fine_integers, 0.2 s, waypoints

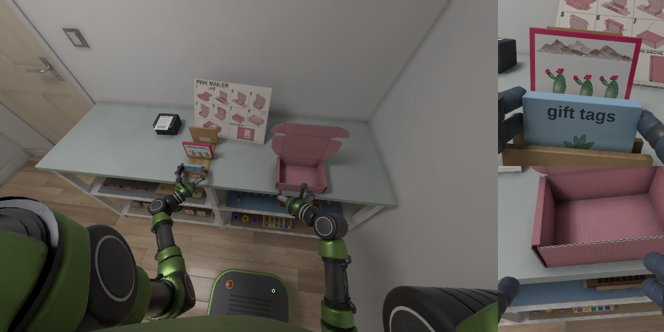R 466 -131 916, 76 0 -65, 0 -100 0, 99, tips 0 -59 145, 12 57 147, -12 57 147. L 575 342 857, 100 1 -2, 1 -100 0, 84, tips 0 51 145, 12 -50 146, -12 -50 146. Base. Head 7 54. Camera 104 9 1586, 58 7 -81, 12 -99 0
46649,-13081,91637,-28485,-75,-13232,9878,0,-5867,14545,1151,5746,14660,-1152,5696,14655,57540,34169,85701,-22376,-103,-21968,8382,0,5105,14520,1151,-4989,14645,-1151,-4984,14635,0,0,0,1207,9481

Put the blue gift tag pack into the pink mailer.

46662,-13077,91633,-28482,-77,-13240,9920,0,-5887,14542,1152,5766,14659,-1152,5732,14651,57509,33584,87893,-22590,-129,-21772,6921,0,3651,14527,1151,-3632,14637,-1152,-3629,14627,1,-6,1,1181,9484
